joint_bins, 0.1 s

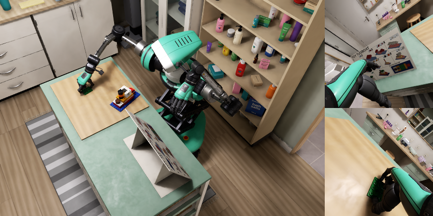R joints 7 106 22 109 86 -60 35, 560 -385 18, 1 -1 -100, 100 -9 1, 35, tips 15 13 115, 15 81 115, 6 44 73, -10 41 65, -22 39 58. L joints 154 65 -71 105 99 -113 43, 419 276 276, 1 1 -100, -100 0 -1, 96, tips 15 12 123, 21 -106 124, 4 -106 125, -13 -107 122, -28 -104 102. Torso joints 77. Base. Camera 1204 820 1412, -48 -41 -78, -66 75 1

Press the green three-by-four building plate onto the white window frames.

128 129 129 128 129 127 128 54 128 128 128 128 128 128 128 128 128 128 128 128 128 128 128 128 128 128 128 128 128 128 255 128 128 128 128 128 128 128 128 128 128 128 128 128 128 128 128 128 128 128
